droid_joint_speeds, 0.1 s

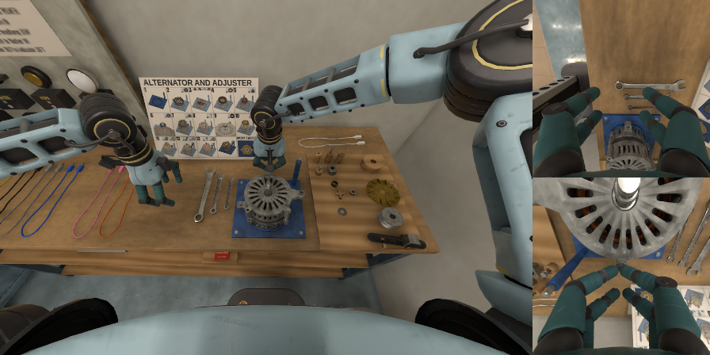R joints 120 5 -130 90 -65 54 158, 498 -6 133, 17 0 -99, -3 100 0, 1, tips 18 -11 130, 19 6 128, -19 9 130, -19 -9 130. L joints 108 72 -108 128 -86 86 54, 379 260 164, 1 0 -100, 100 0 1, 55, tips 19 35 132, 19 -36 131, -19 -35 131, -19 35 131. Torso joints 739. Base. Head 0 54. Camera 126 2 577, 58 0 -81, 0 -100 0

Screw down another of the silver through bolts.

[-0.01, -0.01, 0.00, -0.01, 0.00, 0.00, 0.00, 0.86, 0.000, 0.000, 0.000, 0.000, 0.016, 0.003, 0.000, 0.000, 0.000, 0.000, 0.000, 0.000, 0.00, 0.01, 0.00, 0.00, 0.00, 0.00, -0.01, 0.51, 0.000, 0.000, 0.000, 0.000, 0.000, 0.000, 0.000, 0.000, 0.000, 0.000, 0.000, 0.000, 0.000, 0.000, 0.000, 0.00, 0.00, 0.00]
